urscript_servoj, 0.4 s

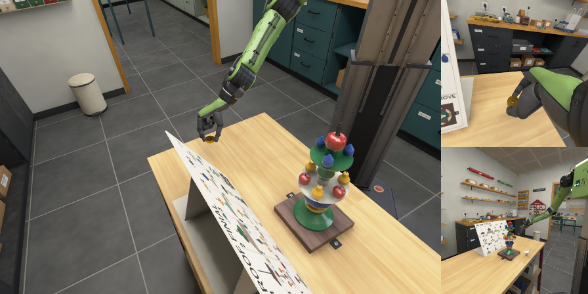R joints -12 41 70 -34 103, 389 -564 861, 40 6 -92, 20 -98 2, 13, tips 15 26 125, 15 65 125, 7 44 63, -10 43 56. Torso joints 890. Camera 975 -286 1403, -68 -28 -67, -31 95 -8
servoj([-0.2061, 0.7199, 1.2146, -0.5989, 1.8063])
rq_move(220)
set_thumb([0.015, 0.026, 0.125])
set_index([0.015, 0.065, 0.125])
set_middle([0.007, 0.044, 0.063])
set_ring([-0.010, 0.043, 0.056])
set_torso([0.890])

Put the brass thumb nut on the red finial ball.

servoj([-0.2509, 0.7179, 1.5743, -0.8702, 1.7750])
rq_move(254)
set_thumb([0.017, 0.044, 0.120])
set_index([0.018, 0.047, 0.120])
